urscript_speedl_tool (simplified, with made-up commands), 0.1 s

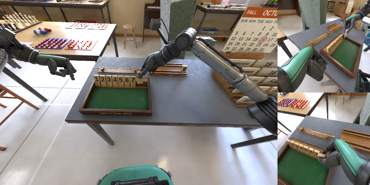R 19 290 354, -57 76 -31, -7 33 94, 2, tips 15 34 124, 16 55 126, 7 45 63, -10 42 56, -22 42 51. L -308 303 329, 52 70 -49, -58 -13 -80, 0, tips 21 -44 81, 18 -48 125, 6 -43 74, -10 -40 66, -22 -39 60. Base. Head -5 33. Camera 387, 2 77 63, 100 -3 0

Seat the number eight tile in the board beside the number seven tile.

right: speedl(in_tool([-0.029, 0.027, 0.060, 0.00, 0.00, 0.00]), a=5)
right: rq_move(255)
right: set_thumb([0.000, 0.000, 0.000])
right: set_index([0.000, 0.000, 0.000])
right: set_middle([0.000, 0.000, 0.000])
right: set_ring([0.000, 0.000, 0.000])
right: set_little([0.000, 0.000, 0.000])
left: speedl(in_tool([0.000, 0.000, 0.000, 0.00, 0.00, 0.00]), a=5)
left: rq_move(255)
left: set_thumb([0.000, 0.000, 0.000])
left: set_index([0.000, 0.000, 0.000])
left: set_middle([0.000, 0.000, 0.000])
left: set_ring([0.000, 0.000, 0.000])
left: set_little([0.000, 0.000, 0.000])
set_base([0.000, 0.000, 0.00])
set_head([0.00, 0.00])
